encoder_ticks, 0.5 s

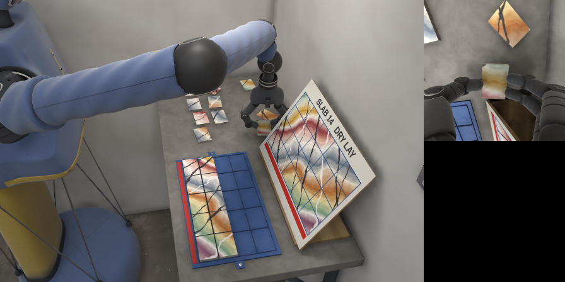R joints 114 20 -117 93 -70 21 170, 818 -50 889, 1 1 -100, 99 -13 1, 41, tips 0 -32 159, 15 31 160, -15 31 160. Torso joints 556. Base. Camera 539 -1137 1810, 6 74 -66, 100 -10 -1
3344,2273,718,3111,1254,2283,3977,41,0,-32,159,15,31,160,-15,31,160,556,0,0,2048

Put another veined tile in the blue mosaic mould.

3341,2406,789,3340,1199,2217,4015,26,0,-24,155,15,25,158,-15,25,158,557,0,0,2048
